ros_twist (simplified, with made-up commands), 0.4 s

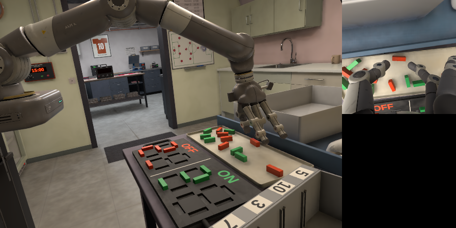R 810 -101 61, 11 -4 -99, -2 -100 3, 47, tips 0 -36 176, 30 123 159, 0 34 178, -30 123 158. Camera 398 -765 337, 19 95 -24, 97 -22 -11

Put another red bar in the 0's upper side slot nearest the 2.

twist: {linear: {x: 0.011, y: 0.000, z: -0.017}, angular: {x: -0.01, y: 0.00, z: -0.02}}
gripper: {position: 0.047}
thumb: {thumb_x: 0.000, thumb_y: 0.000, thumb_z: 0.000}
index: {index_x: 0.000, index_y: 0.000, index_z: 0.000}
middle: {middle_x: 0.000, middle_y: 0.000, middle_z: 0.000}
ring: {ring_x: 0.000, ring_y: 0.000, ring_z: 0.000}
